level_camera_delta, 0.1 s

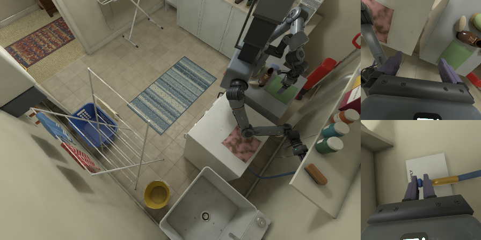R 893 1178 208, 20 0 -98, 1 100 0, 16. L 766 1041 735, 0 100 0, 45 0 89, 94. Base. Camera 2282, 3 91 41, 100 -3 0

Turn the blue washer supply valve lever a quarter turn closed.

R503499502500500500514 L501500500500500500500 B500500500
